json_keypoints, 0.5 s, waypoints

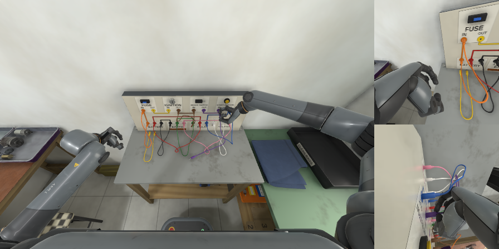R 656 -181 194, 56 78 -29, -41 -4 -91, 0, tips 13 39 105, 25 56 109, 6 44 69, -13 41 62. L 470 329 167, 12 -37 -92, -82 -56 12, 11, tips 17 -27 108, 26 -66 109, 6 -44 75, -13 -40 66. Base. Head 0 49. Camera 127 0 698, 66 0 -75, 0 -100 0
{"right": {"points": [589.5, -274.3, 227.8, 660.5, -180.3, 202.6, 652.3, -181.2, 184.4], "thumb": [13.1, 39.1, 105.2], "index": [24.8, 56.4, 108.6], "middle": [5.6, 43.7, 69.4], "ring": [-13.3, 40.9, 61.9]}, "left": {"points": [455.3, 373.0, 277.9, 457.1, 320.0, 169.1, 482.5, 337.3, 165.5], "thumb": [17.3, -27.3, 107.6], "index": [25.7, -65.6, 108.7], "middle": [5.6, -44.0, 75.1], "ring": [-13.1, -40.4, 66.4]}, "base": [0.0, 0.0, 0.000], "head": [0.002, 0.850]}

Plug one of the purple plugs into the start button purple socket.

{"right": {"points": [592.3, -276.7, 228.2, 665.5, -182.1, 208.8, 652.1, -183.6, 178.8], "thumb": [17.7, 26.3, 107.9], "index": [26.1, 67.6, 108.6], "middle": [5.6, 43.7, 76.5], "ring": [-13.4, 40.6, 66.5]}, "left": {"points": [457.1, 372.3, 277.3, 458.6, 319.1, 168.5, 484.3, 336.7, 164.9], "thumb": [17.2, -27.3, 107.6], "index": [25.4, -65.7, 108.8], "middle": [5.6, -44.0, 75.3], "ring": [-13.5, -40.7, 65.9]}, "base": [0.1, 0.0, 0.000], "head": [0.004, 0.851]}
